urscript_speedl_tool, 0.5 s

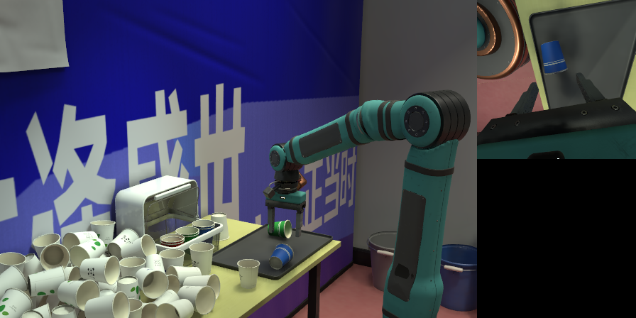R 137 638 1791, -1 100 -3, -90 0 45, 75. Camera 1462, 0 23 97, 100 0 0

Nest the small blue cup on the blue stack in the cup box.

speedl(in_tool([-0.004, -0.002, 0.104, 0.00, 0.00, 0.00]), a=5)
rq_move(81)
